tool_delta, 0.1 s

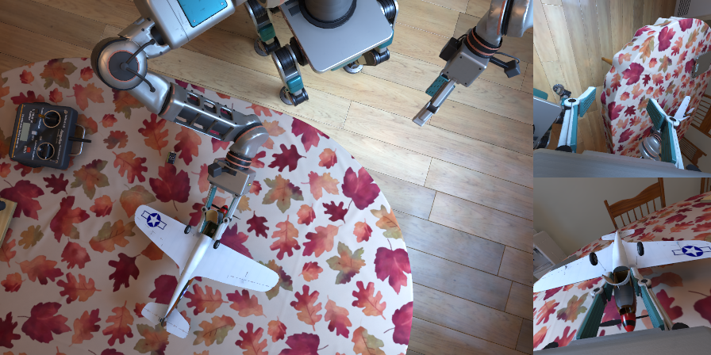R -145 1134 -16, -38 29 -88, -88 18 44, 35. L 364 992 270, -27 87 -41, -47 -50 -73, 100. Camera 1990, 0 99 10, 100 0 0

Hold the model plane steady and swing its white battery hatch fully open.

R474519518490500505465 L500500500500500500500
